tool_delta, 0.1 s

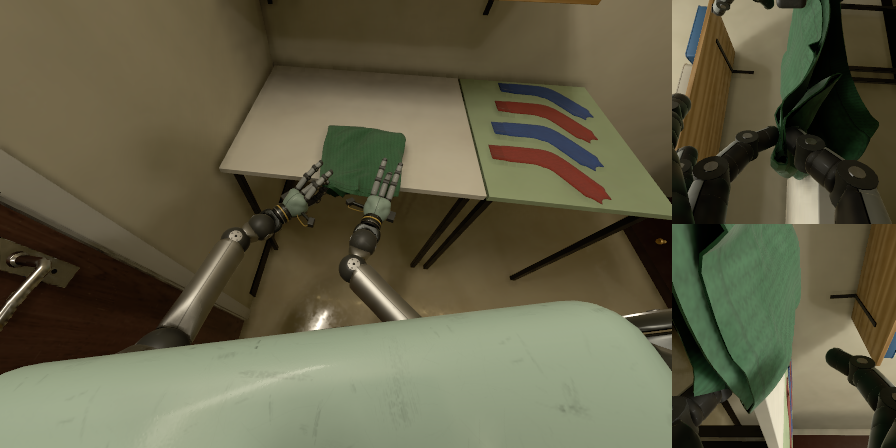R 165 585 499, 39 5 92, 1 -100 5, 66, tips 0 -43 145, 23 103 129, 0 41 147, -23 100 131. L -36 574 488, 77 -2 64, 0 100 3, 0, tips 0 8 146, 23 -77 145, 0 -10 148, -23 -79 145. Base. Head -6 59. Camera 1363, 0 86 52, 100 0 0

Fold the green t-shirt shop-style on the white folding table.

R499499500499500500499t500501500i500499500m500500500r500503497 L500500500500500500500t500464475i500500500m500549461r500500500 B500500500
